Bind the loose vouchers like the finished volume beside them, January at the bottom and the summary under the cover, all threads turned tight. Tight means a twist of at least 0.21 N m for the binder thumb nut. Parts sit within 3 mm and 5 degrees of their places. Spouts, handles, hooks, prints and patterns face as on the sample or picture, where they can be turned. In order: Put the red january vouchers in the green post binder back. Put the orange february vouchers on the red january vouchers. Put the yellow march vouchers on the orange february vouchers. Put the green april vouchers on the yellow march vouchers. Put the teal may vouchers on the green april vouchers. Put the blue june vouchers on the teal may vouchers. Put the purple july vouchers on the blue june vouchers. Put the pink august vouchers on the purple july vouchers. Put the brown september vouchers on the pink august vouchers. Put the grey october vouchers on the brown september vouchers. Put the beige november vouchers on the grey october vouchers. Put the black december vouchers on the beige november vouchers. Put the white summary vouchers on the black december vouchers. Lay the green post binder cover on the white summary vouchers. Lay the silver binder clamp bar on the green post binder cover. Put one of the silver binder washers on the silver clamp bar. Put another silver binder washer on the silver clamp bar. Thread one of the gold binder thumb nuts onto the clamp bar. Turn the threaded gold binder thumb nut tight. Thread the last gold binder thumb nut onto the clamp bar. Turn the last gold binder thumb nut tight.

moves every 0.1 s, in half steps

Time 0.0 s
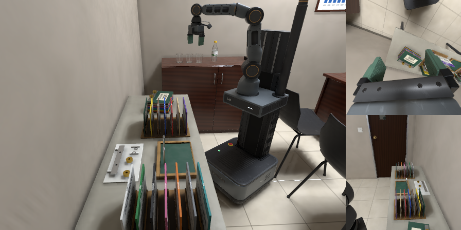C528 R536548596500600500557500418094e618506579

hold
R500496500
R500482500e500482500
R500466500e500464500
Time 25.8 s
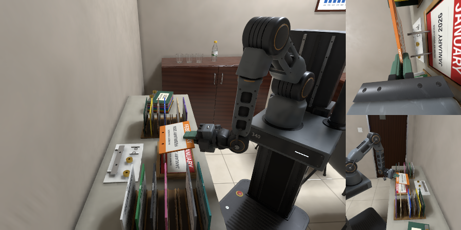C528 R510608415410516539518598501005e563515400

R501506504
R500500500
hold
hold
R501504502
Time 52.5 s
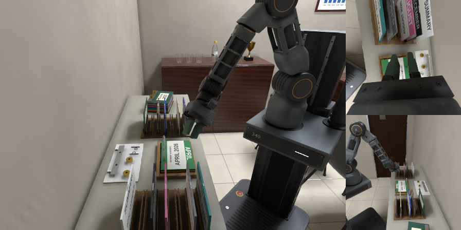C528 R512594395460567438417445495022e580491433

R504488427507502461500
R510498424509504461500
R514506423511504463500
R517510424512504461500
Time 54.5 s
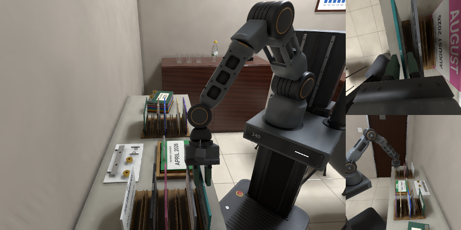C528 R518611357502588453400500497022e568505409

R500516500
R501506502
hold
R500500500500500500478
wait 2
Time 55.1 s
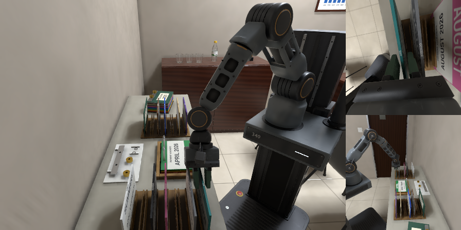C528 R519613357502588453400500497022e567506409

hold
hold
hold
hold
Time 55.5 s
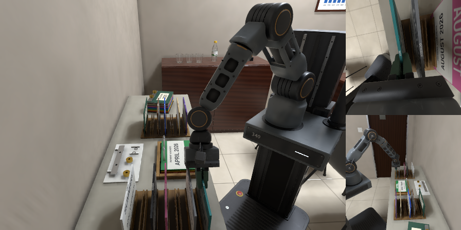C528 R519613357501588453400500497005e567506409

hold
R498496501
R499478506
R499456514
R501428523
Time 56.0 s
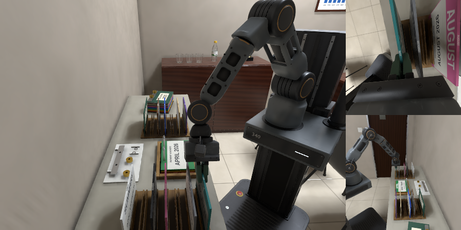C528 R518607359501588453400500497005e569503411

R499406530
R498394533
R498392535
R494400544501500507500
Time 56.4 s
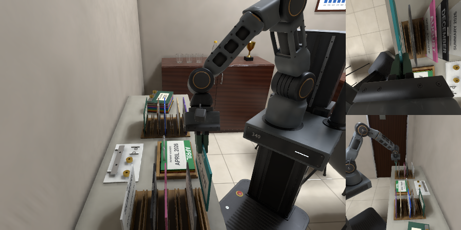C528 R518585366501588453400499497005e579494419

R491412554500500516500
R488446567499500527500
R483480574500500534500
R479502575501500538500
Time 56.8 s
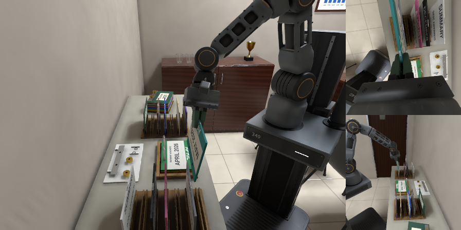C528 R515576380483586452402479497005e590488427

R477506573499500540500
R479508572497500541500
R479510572499500540500
R477512573499500540500
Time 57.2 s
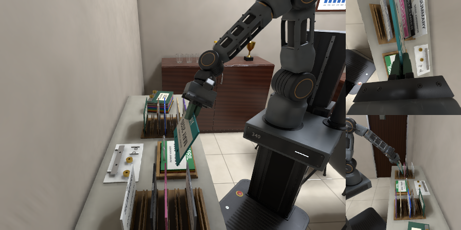C528 R511578396459577451412452497005e596486432

R475516573499500540500
R475518570501500538500
R478520567501500538500
R481526562499500540500
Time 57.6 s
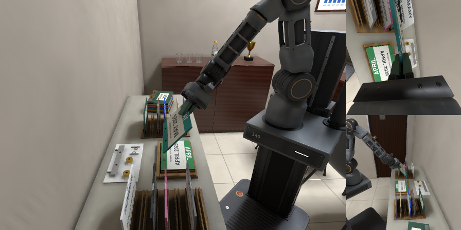C528 R506582410440563451429430498005e593486436

R486534555499500540500
R494544546500500541500
R503552539500500541500
R513560531500500541500
